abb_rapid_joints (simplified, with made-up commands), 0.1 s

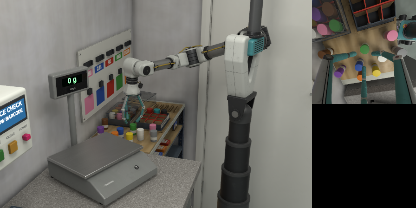R joints 68 6 -85 88 65 -89 -71, 549 135 100, 5 4 -100, -88 47 -2, 56, tips 0 -35 200, 30 17 199, -30 17 200. Torso joints 504. Base. Camera -603 1605 878, 52 -78 -35, -83 -56 0
MoveAbsJ [68.0,5.7,-85.0,87.7,65.5,-89.2,-71.3], v10, fine, tool0;
g_MoveTo 55.8;
Set_thumb [0.0,-34.5,199.8];
Set_index [29.7,16.9,199.3];
Set_middle [-29.6,17.0,199.5];
Set_torso [503.9];
Set_base [0.0,0.0,0.0];

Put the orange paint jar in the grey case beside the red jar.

MoveAbsJ [69.2,-5.5,-85.4,73.5,66.5,-88.4,-73.9], v600, fine, tool0;
g_MoveTo 56.0;
Set_thumb [0.0,-34.5,199.9];
Set_index [29.0,16.2,199.2];
Set_middle [-29.3,17.3,199.6];
Set_base [0.0,0.1,0.0];
